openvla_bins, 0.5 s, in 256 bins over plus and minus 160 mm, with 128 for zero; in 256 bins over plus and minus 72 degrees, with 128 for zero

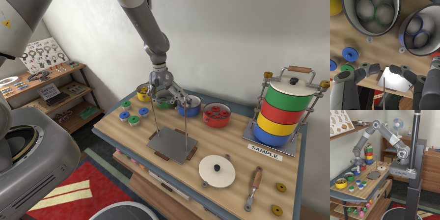R -4 -36 788, 10 82 56, 95 9 -30, 21, tips 0 -23 158, 30 122 159, 0 21 160, -30 125 157. Base. Camera 582, -11 -78 -62

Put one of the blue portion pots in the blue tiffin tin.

47 130 161 134 131 128 36 128 128 128 128 129 128 128 128 128 128 127 128 128 128 128
